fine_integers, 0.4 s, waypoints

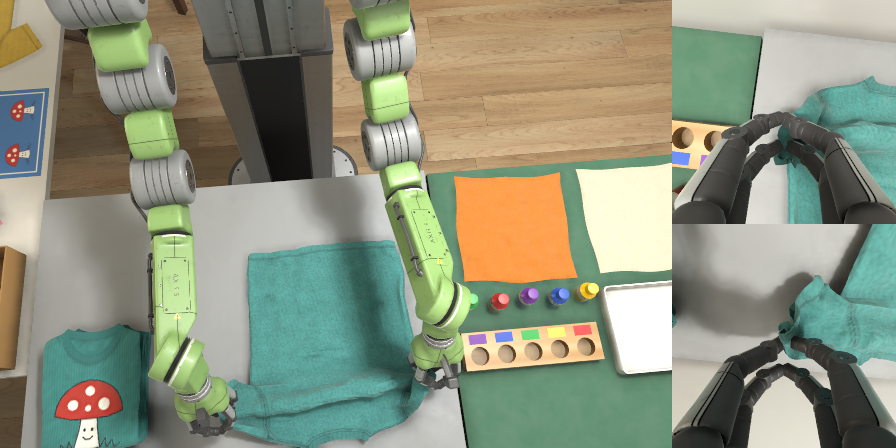R 663 -157 79, 40 6 -92, -19 98 -2, 0, tips 19 -3 147, 18 13 147, -18 4 148, -18 -6 147. L 622 272 82, 42 3 -91, 8 -100 0, 0, tips 18 2 147, 18 -7 148, -18 -7 147, -18 10 147. Base. Camera 651 72 1179, -32 3 -95, 10 100 0
66291,-15664,7925,-2622,27167,289,16,1851,-275,14746,1842,1340,14702,-1842,370,14794,-1842,-627,14725,62156,27161,8205,-30473,-1225,-6774,0,1842,203,14681,1842,-672,14832,-1842,-654,14747,-1842,960,14676,0,0,0

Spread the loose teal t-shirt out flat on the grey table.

66211,-15693,7736,-2632,27164,273,0,1861,1457,13817,1842,-1155,13579,-1842,-2149,13372,-1842,1672,13451,62140,27433,8006,-30475,-1229,-6780,0,1842,-3013,12323,1842,4018,11003,-1842,3761,11138,-1842,-3482,11328,10,-1,0
